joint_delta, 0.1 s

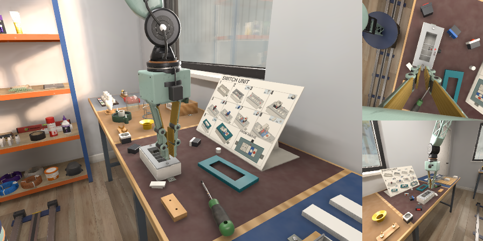R joints 19 29 119 4 32 61, 645 -194 99, 2 3 -100, 99 13 2, 14. Torso joints 92. Base. Camera 412 -710 390, 45 83 -33, 87 -48 -3

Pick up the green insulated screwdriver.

R531502489559518315534 B500500500
